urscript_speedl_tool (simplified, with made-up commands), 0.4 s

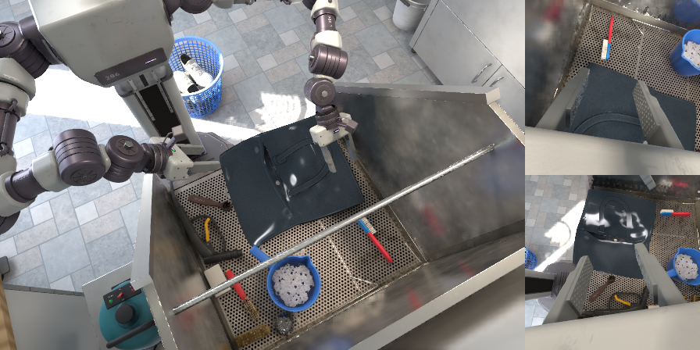R -148 786 356, 63 70 32, 65 -25 -72, 60. L 216 942 402, 36 68 -64, -87 1 -48, 62. Camera 1142, -2 93 37, 100 2 0

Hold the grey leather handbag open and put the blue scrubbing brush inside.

right: speedl(in_tool([-0.012, -0.030, 0.161, 0.15, -0.05, -0.28]), a=5)
right: rq_move(129)
left: speedl(in_tool([0.021, -0.003, 0.236, 0.05, 0.00, -0.03]), a=5)
left: rq_move(122)
